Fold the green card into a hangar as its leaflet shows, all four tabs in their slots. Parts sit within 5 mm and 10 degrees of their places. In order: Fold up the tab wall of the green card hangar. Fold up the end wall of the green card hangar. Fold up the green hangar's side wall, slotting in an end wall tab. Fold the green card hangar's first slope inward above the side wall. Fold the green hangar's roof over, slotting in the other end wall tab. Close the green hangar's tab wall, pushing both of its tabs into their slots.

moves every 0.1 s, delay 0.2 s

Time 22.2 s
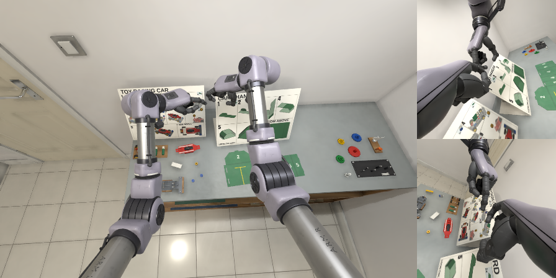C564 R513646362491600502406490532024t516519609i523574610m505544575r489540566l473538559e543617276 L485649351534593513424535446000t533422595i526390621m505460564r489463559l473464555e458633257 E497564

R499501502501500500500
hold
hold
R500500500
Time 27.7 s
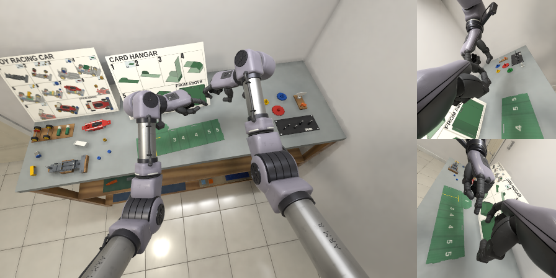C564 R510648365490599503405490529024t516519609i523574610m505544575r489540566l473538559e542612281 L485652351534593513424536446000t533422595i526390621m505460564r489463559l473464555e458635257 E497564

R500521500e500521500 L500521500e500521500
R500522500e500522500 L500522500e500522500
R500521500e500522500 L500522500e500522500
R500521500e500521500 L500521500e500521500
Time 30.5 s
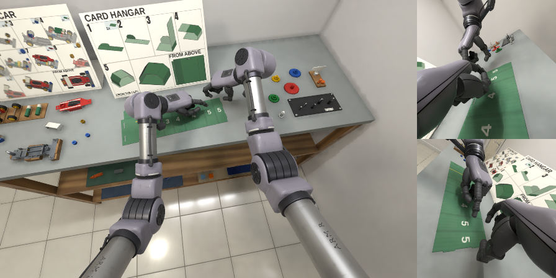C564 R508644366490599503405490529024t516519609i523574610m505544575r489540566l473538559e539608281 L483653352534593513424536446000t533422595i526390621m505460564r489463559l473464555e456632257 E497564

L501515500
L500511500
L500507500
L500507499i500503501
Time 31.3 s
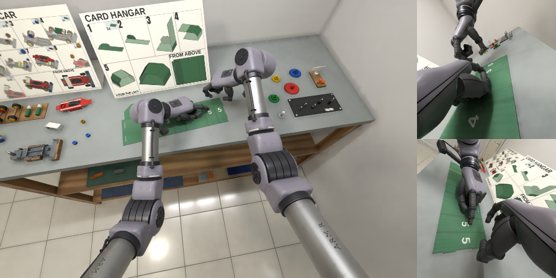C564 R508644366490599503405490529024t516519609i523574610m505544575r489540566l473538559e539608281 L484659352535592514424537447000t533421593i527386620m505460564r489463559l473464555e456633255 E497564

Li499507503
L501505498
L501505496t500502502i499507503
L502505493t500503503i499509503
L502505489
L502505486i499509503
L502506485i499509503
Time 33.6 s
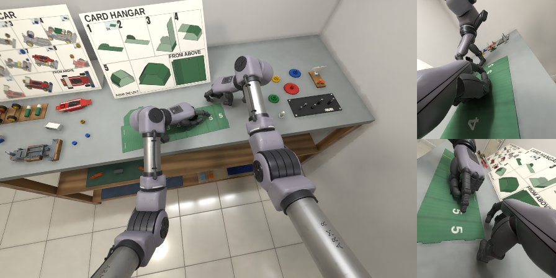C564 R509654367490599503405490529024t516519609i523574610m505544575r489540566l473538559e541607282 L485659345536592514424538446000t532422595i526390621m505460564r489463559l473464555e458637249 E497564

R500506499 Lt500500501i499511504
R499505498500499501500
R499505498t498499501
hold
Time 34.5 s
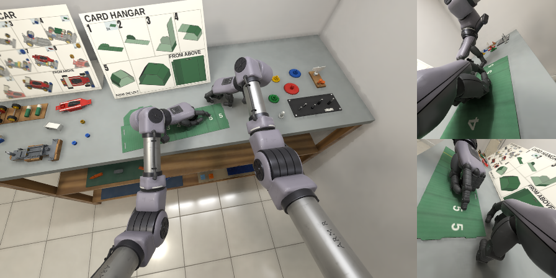C564 R509655368490599503405490528025t516519608i523574610m505544575r489540566l473538559e541607282 L486659345536592515425538447000t533422595i526390621m505460564r489463559l473464555e458638249 E497564

R493503496
R495504496t501501501 Li499511503
Rt501502501
R497504497t502503501
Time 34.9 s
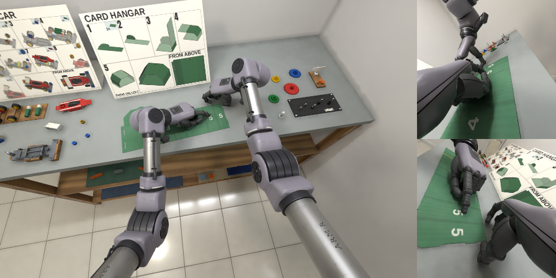C564 R507655367490599503404490528026t513517609i523574610m505544575r489540566l473538559e539608281 L485659345536592515425538447000t533422594i526390621m505460564r489463559l473464555e458638249 E497564

hold
Li499510503
Rt503504500
R497503496
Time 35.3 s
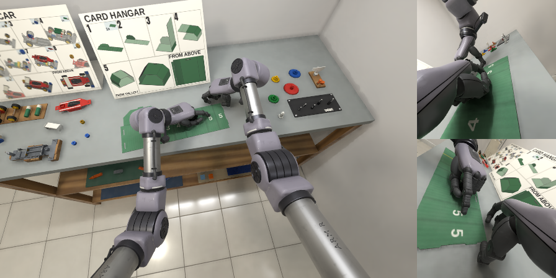C564 R507655367490599503404490528026t514517609i523574610m505544575r489540566l473538559e539608281 L486659345536592515425538447000t533422594i526391621m505460564r489463559l473464555e458638249 E497564

R497501496
R496498497t504505500
R496495497 Li499509503
R495492497t504505499
R494491496
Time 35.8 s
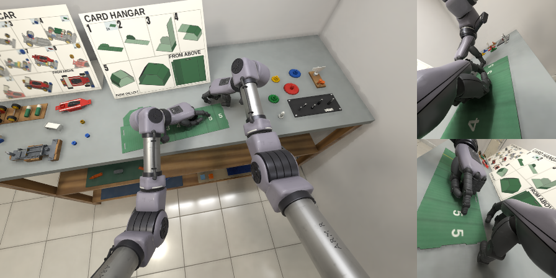C564 R506654367490599503404489528026t514518610i523574610m505544575r489540566l473538559e539608281 L485659345536592515425538447000t533422594i526391621m505460564r489463559l473464555e458638249 E497564

R492490496t504505498
R490490495
R488491495t505505498 Li499508503
R487493494
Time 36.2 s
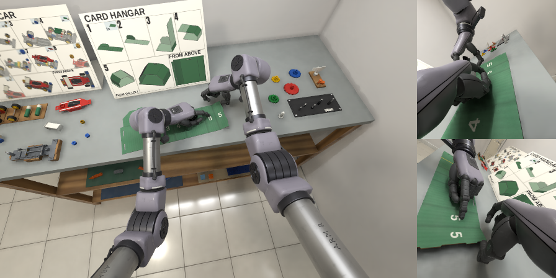C564 R505649366490599503404489528025t515518609i523574610m505544575r489540566l473538559e538608281 L485659345536592515425538447000t533422594i526391622m505460564r489463559l473464555e458638249 E497564

R487496495t503504499
R487498495
R489500495t500502500 Li499509503
R492502496t499500500
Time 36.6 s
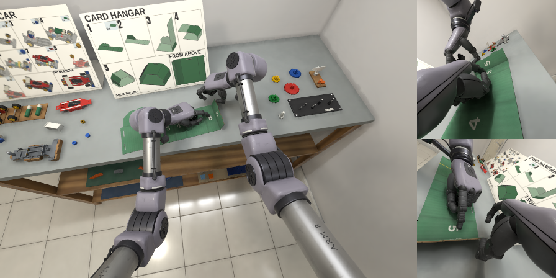C564 R501646365490599503404489528022t518522607i523574610m505544575r489540566l473538559e536608280 L485659345536592515425538447000t533422594i526390621m505460564r489463559l473464555e458638249 E497564

R496502498
R502501500t499499501
R507500502t499499501
R511499502t499499501
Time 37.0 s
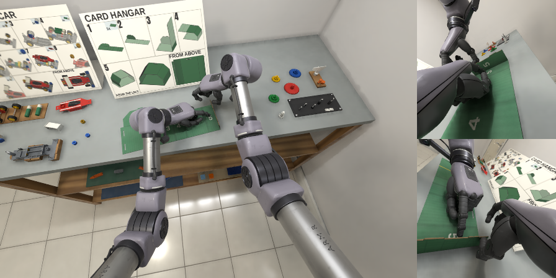C564 R497647364490599503405489528022t517522607i523574610m505544575r489540566l473538559e533609279 L485659345536592515425538447000t533422594i526390621m505460564r489463559l473464555e458638249 E497564

R512500503t499499500 Li499509502
R512502503t499499500
R512502502t499499500
R512501502 Li499509503
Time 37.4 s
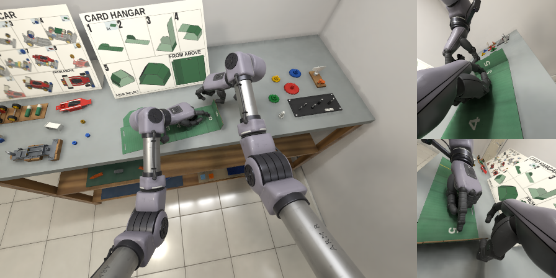C564 R502647365490599503405489528023t516520608i523574610m505544575r489540566l473538559e537608281 L485659345536592515425538447000t533422594i526390621m505460564r489463559l473464555e458638249 E497564

R511499502 Li499510503
R509498502 Lt500500501
hold
Li499511504
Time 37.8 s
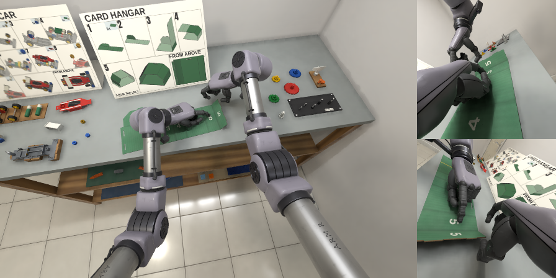C564 R507646367490599503405489528024t515520609i523574610m505544575r489540566l473538559e539607282 L485659345536592515425538447000t533422594i526390621m505460564r489463559l473464555e458638249 E497564

R500500499
hold
L500505498i499510503
R500497499 L500504498
R500493499 L501502499i499509503
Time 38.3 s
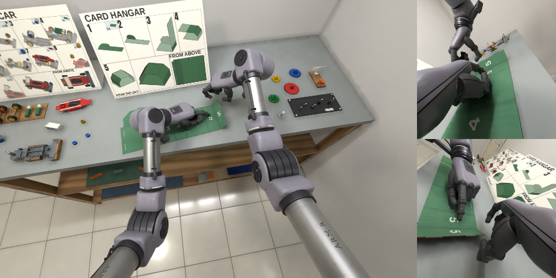C564 R507646367490599503405489528024t515520609i523574610m505544575r489540566l473538559e540607282 L485659345536592515425538447000t533422595i526390621m505460564r489463559l473464555e458638249 E497564

R500487500500501500500 L501498499
R501483500500502499500 L501493499
R504485502499504499500 L501487499
R507490504499508499500 L501482499500502501500i500504501
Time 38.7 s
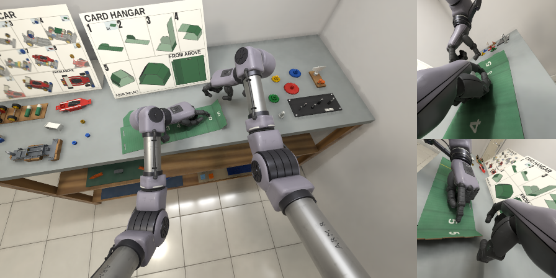C564 R508642367490599503405489529024t515520609i523574610m505544575r489540566l473538559e539607282 L486658345535593514424537446000t533422595i526394623m505460564r489463559l473464555e459637250 E497564

R511496506498512499500 L505483498500505501500i501494498
R513501507498515498500 L511486497500509501500i501491497
R514502508498516498500 L517490497499513500500
R515503508498517498500 L521492497499516500500
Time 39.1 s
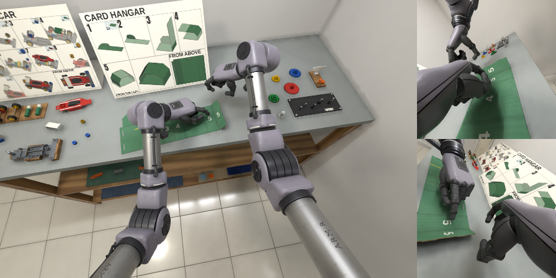C564 R510638368492600502409491539024t515520609i523574610m505544575r489540566l473538559e540607282 L487652345535593513422536449000t533422595i526398624m505460564r489463559l473464555e460635251 E497564

R515504509498518497500 L522494497500517500500
R515504509498517497500 L521495496500516500500
R515503508498517498500 L515496497500512500500
R515503508498517498500 L510497498500508499500
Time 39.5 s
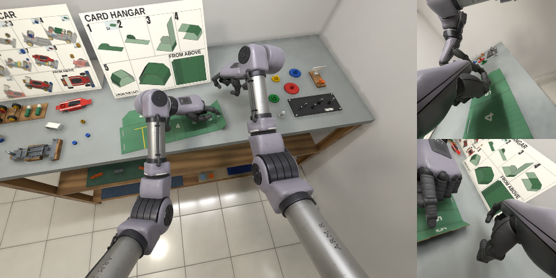C564 R517639372495600501421496562024t515520609i523574610m505544575r489540566l473538559e540610281 L495648343536593505413536467000t533422595i526390621m505460564r489463559l473464555e462630258 E497564

R515504509498517497500 L505499499
R514504509498517497500 L502500500500501500500
R514503508498517498500
R514503508498516498500
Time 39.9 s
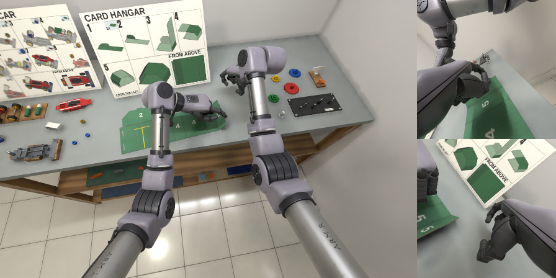C564 R524641376499600497442501581024t515520609i523574610m505544575r489540566l473538559e540609281 L500647342537593500409536479000t533422595i526390621m505460564r489463559l473464555e464626261 E497564

R514503508498515497500
R513502508499515497500
R509502506499511498500
R506502503499507499500
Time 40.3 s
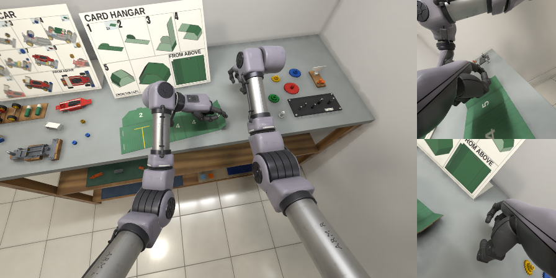C564 R531642380501600494463506593024t515520609i523574610m505544575r489540566l473538559e540607282 L500647342537593500409536479000t533422595i526390621m505460564r489463559l473464555e464626261 E497564

hold
hold
hold
hold
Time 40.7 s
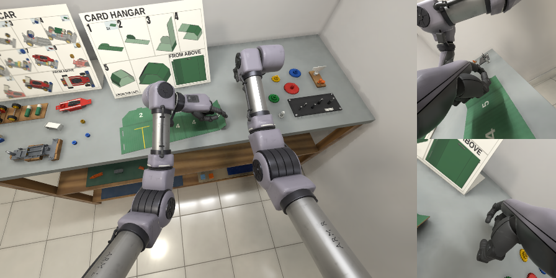C564 R533643381502600493472507596024t515520609i523574610m505544575r489540566l473538559e540607282 L500647342537593500409536479000t533422595i526390621m505460564r489463559l473464555e464626261 E497564

hold
B499501504
B497504515
B493508530
B490512546
B487514558
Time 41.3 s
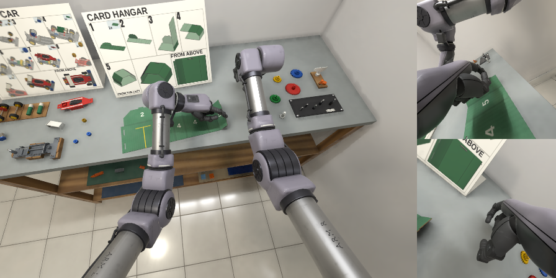C565 R524643378502600493470507595024t515520609i523574610m505544575r489540566l473538559e531607280 L492647339537593501410536477000t533422595i526390621m505460564r489463559l473464555e455626256 E497564

B485515566
B484516568
B484516569
B485515564
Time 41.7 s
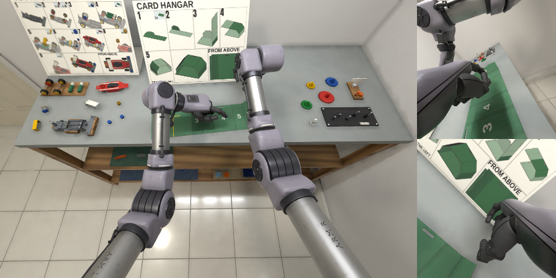C564 R530643379502600493470507595024t515520609i523574610m505544575r489540566l473538559e539607281 L498647340537593501410536477000t533422595i526390621m505460564r489463559l473464555e463626258 E497564

B487514557
B490511544
B493507530
B497503515
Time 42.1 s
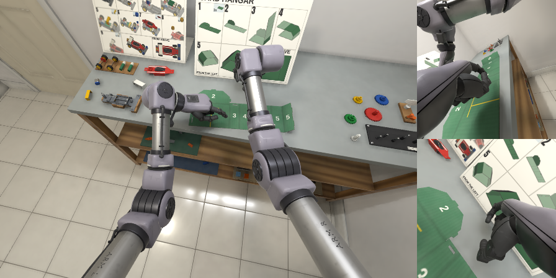C564 R530645379502600493471507595024t515520609i523574610m505544575r489540566l473538559e539608281 L498649340537593500409536478000t533422595i526390621m505460564r489463559l473464555e463628259 E497564

hold
hold
hold
hold
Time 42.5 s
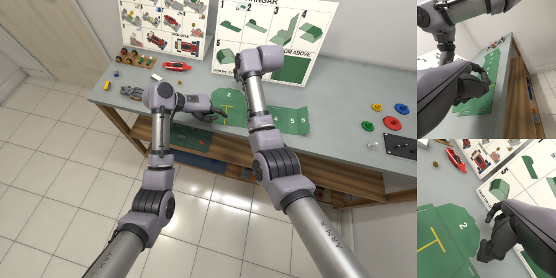C564 R534645380502600493472507596024t515520609i523574610m505544575r489540566l473538559e541609281 L501649341537593500409536479000t533422595i526390621m505460564r489463559l473464555e464628261 E497564

hold
hold
hold
R499504501 L499504500
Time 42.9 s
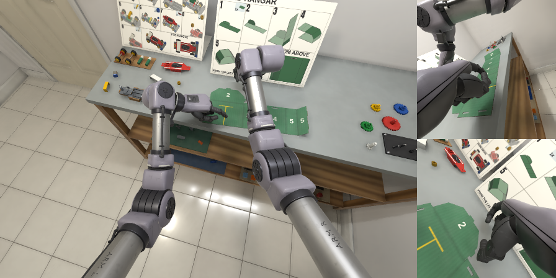C564 R533645380502600493472507596024t515520609i523574610m505544575r489540566l473538559e540609281 L500649341537593500409536479000t533422595i526390621m505460564r489463559l473464555e464628261 E497564

R498508501 L498508500
R497514502 L497514501
R497518502 L496518502
R497519503 L496519502
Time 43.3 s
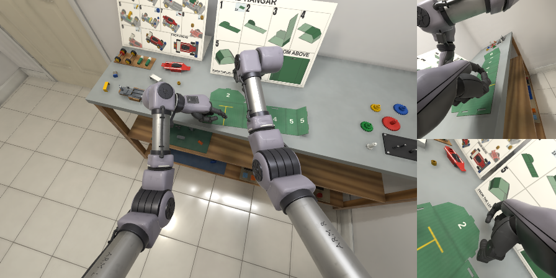C564 R533647380502600493472507596024t515520609i523574610m505544575r489540566l473538559e540609281 L500651341537593500409536479000t533422595i526390621m505460564r489463559l473464555e463628260 E497564

R497518502 L497518501
R498514501 L498515501
R499510500 L499512500
R500507500 L500507500
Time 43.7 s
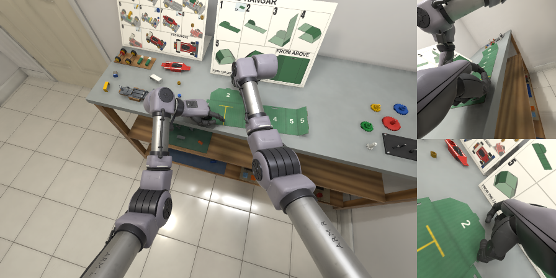C564 R532655381502600493472507596024t515520609i523574610m505544575r489540566l473538559e540608282 L499659342537593500409536479000t533422595i526390621m505460564r489463559l473464555e461629260 E497564

R500504501 L500506500
hold
R501502499
L501503499i499505502
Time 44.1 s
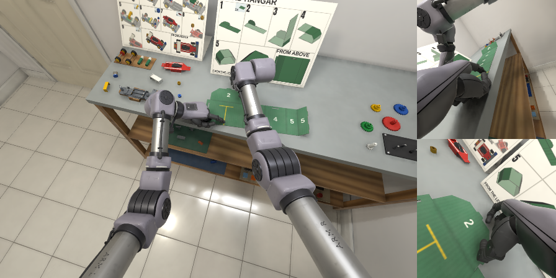C564 R531657382502600494472507596023t515520609i523572609m505544575r489540566l473538559e540608281 L498662342538593500409537479000t533422595i527386620m505460564r489463559l473464555e461629260 E497564

Ri500502502
Li499506503
R501501498 Li499507503
R502501497i500503502 Li499508503
R502501495 L501504499i499508503
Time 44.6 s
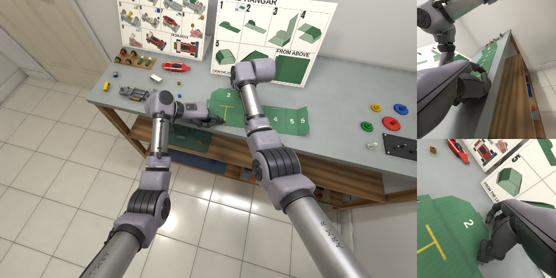C564 R531657381502600494472506596024t515520609i523572609m505544575r489540566l473538559e540608281 L498661342538592500410537479000t533422595i527386620m505460564r489463559l473464555e461629260 E497564

R502501494i500502501 Li499509503
R501501493
R500501494499501499500 Li499510504
R499499495
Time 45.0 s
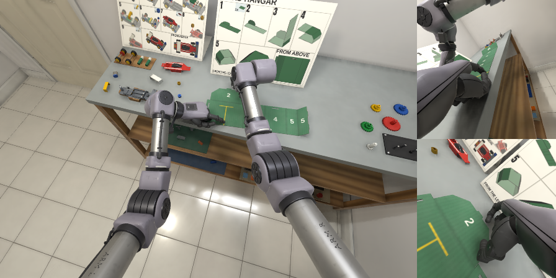C564 R532657380502600494472506596025t515519609i523575610m505544575r489540566l473538559e540611280 L499661342538592500410538480000t533422595i527388620m505460564r489463559l473464555e460629260 E497564

R499496497499500500500i500499500 Li499510504
R499492497498500500500i500497499 L500505498
R499489497497500499500
R498486495497499499500i499495498
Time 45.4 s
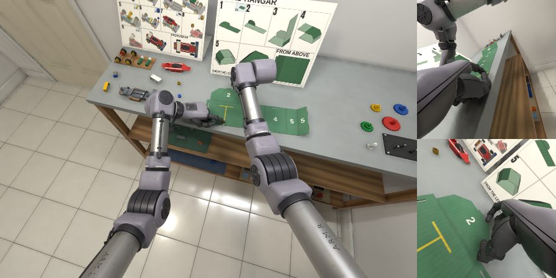C564 R532655379502600493473507596026t515519609i524577611m505544575r489540566l473538559e540612279 L499661342539592500410538480000t533422595i527388621m505460564r489463559l473464555e460629260 E497564

R498484493496499499500
R498483489495500499500i499493498 Li499510503
R497483485495500499500i499493498
R496485480495498499500i499492497 Li499510503
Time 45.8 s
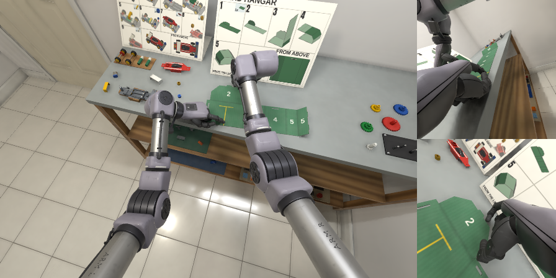C564 R532648377504599488473513596026t515519609i524577611m505544575r489540566l473538559e539609280 L499661342539592500410538480000t533422595i527389621m505460564r489463559l473464555e460629260 E497564

R496489476496495499500 Li499511503
R496494472497492499500i499493499
R497499470498490500500
R498505469499488500500
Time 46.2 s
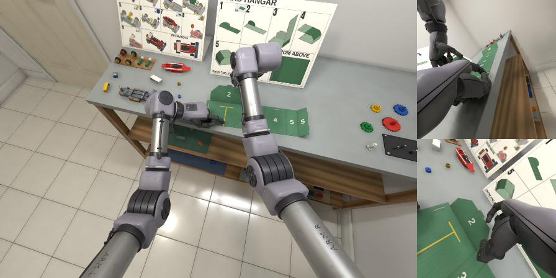C564 R530641369506599485468516593023t515519609i523572607m505544575r489540566l473538559e536613277 L499661342539592500410538480000t533422595i527389621m505460564r489463559l473464555e460629260 E497564

R499510470500487500500i500499503 Li499512504
R499515472500486500500i500502504
R499518475500486501500i500504504
R498518481501487501500i500504502
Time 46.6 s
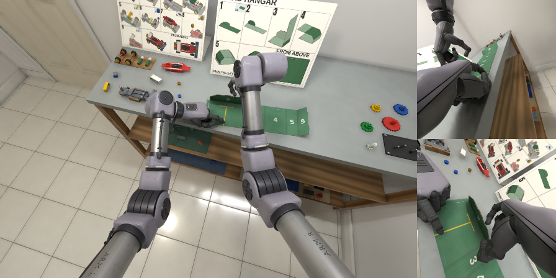C564 R529643357508599487451515586022t515520609i523569609m505544575r489540566l473538559e536623270 L499661342539592500410538480000t533422595i527389621m505460564r489463559l473464555e460629260 E497564

R499519485502488502500i500504501
R499518489501490502500 Li499513504
R500516493501492501500i500503500
R500511496501495501500
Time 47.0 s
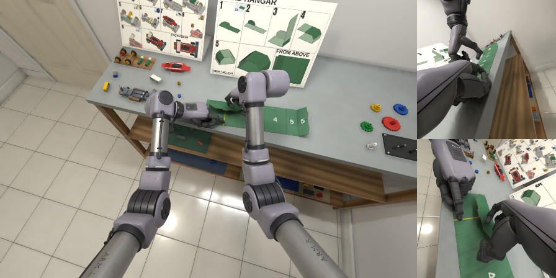C564 R529651351507599491436511576024t515520609i523573610m505544575r489540566l473538559e537630264 L499661342539592500410538479000t533422595i527389621m505460564r489463559l473464555e460629260 E497564

R500507497500497500500
Ri500501500
hold
R499501499
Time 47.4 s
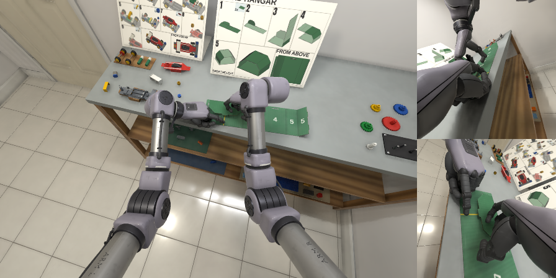C564 R529654350508599492432511573025t515519609i523574610m505544575r489540566l473538559e538631263 L499661342539592500410538479000t533422595i527389621m505460564r489463559l473464555e460629260 E497564

Li499513504
Ri500499500
Li499514505
R500501499
hold
R500502498 Li499513504
Li499514504
hold
Li499513503
hold
Li499512503
R500501499
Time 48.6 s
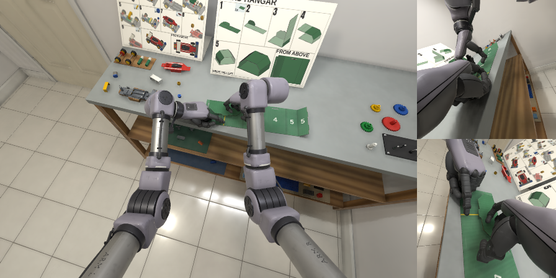C564 R528654350507599492432511573024t515519609i523574610m505544575r489540566l473538559e538631263 L499661342539592500410538480000t533422595i526390621m505460564r489463559l473464555e460629260 E497564

hold
Li499513504
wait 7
Li499514504
hold
hold
hold
hold
R500500499
R500497500500502500500
R500492501499505500500
R500486504499507499500
R500482508498510498500
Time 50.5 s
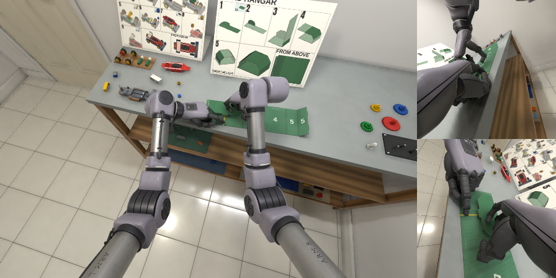C564 R529653350507599492434511574024t515519609i523573610m505544575r489540566l473538559e538631263 L499661342539592500410538479000t533422595i526390621m505460564r489463559l473464555e460629260 E497564

R500481512498512498500 Li499514504
R501482515498512499500
R501486518499512499500
R499491520500512499500
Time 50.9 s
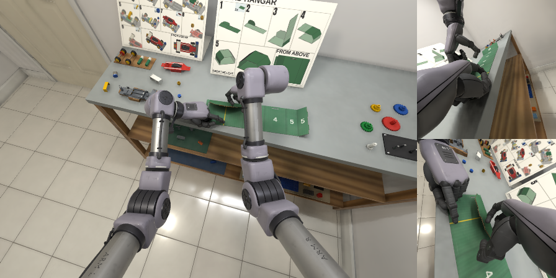C564 R529645355507599487448515584024t515519609i523573610m505544575r489540566l473538559e536625269 L499661342539592500410538479000t533422595i526390621m505460564r489463559l473464555e460629260 E497564

R495496519502512501500
R492499518505512502500 Li499514504
R490502515506510502500
R490502513506508502500
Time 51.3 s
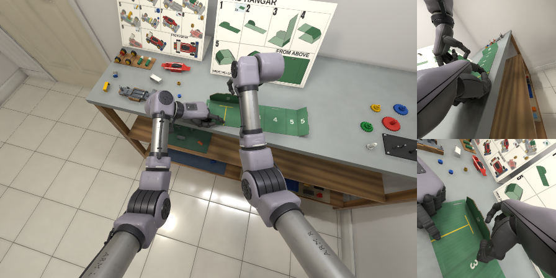C564 R527642364504599489464512593024t515519609i523573610m505544575r489540566l473538559e534619273 L499661342539592500410538479000t533422595i526390621m505460564r489463559l473464555e460629260 E497564

R494501510505506501500
R498500507
R499500505501501500500
R500500505 Li499515505
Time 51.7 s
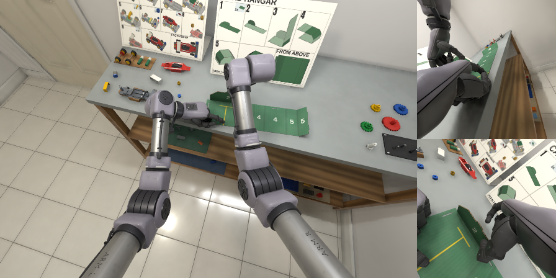C564 R524642369502600495473506596024t515519609i523573610m505544575r489540566l473538559e532618273 L499661342539592500410538479000t533422595i526390621m505460564r489463559l473464555e460629260 E497564

R501500503
R501500502
R500500501 Li499514504
Li499513504
